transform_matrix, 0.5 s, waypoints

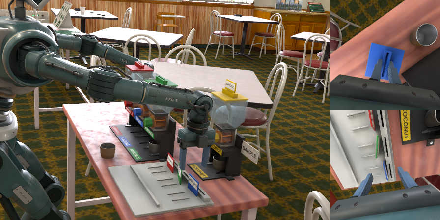R 506 -517 101, 0 0 -100, 100 4 0, 70. L 622 127 46, 17 -19 -97, -74 -67 1, 18. Base. Camera -74 -1553 667, 39 87 -31, 92 -38 8
right matrix: -0.039 0.999 0.003 0.506 0.999 0.039 0.001 -0.517 0.001 0.003 -1.000 0.101; gripper: 0.070
left matrix: 0.652 -0.739 0.170 0.622 -0.713 -0.674 -0.195 0.127 0.259 0.005 -0.966 0.046; gripper: 0.018
base: 0.000 0.000 0.000

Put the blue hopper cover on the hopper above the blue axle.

left matrix: 0.483 -0.863 0.151 0.641 -0.820 -0.506 -0.267 0.128 0.307 0.005 -0.952 0.232; gripper: 0.009
